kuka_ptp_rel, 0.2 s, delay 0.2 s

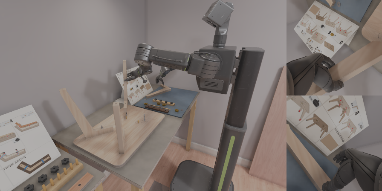R joints 77 58 -99 98 35 -73 66, 556 -382 116, -10 -33 -94, 96 -28 0, 66, tips 13 0 104, 18 79 106, 3 79 105, -10 79 103, -23 80 90. L joints 101 17 -120 93 30 -62 14, 657 48 253, 72 62 -33, -52 78 35, 36, tips 13 -14 104, 17 -63 106, 4 -63 106, -10 -61 103, -22 -60 91. Torso joints 758. Base. Camera -29 952 605, 47 -79 -39, -86 -50 -1

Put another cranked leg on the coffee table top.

R: GRIP(66.5)
L: PTP_REL {A1 -0.29, A2 -0.03, A3 -0.08, A4 -0.01, A5 -0.34, A6 -0.07, A7 0.24}
L: GRIP(21.6)
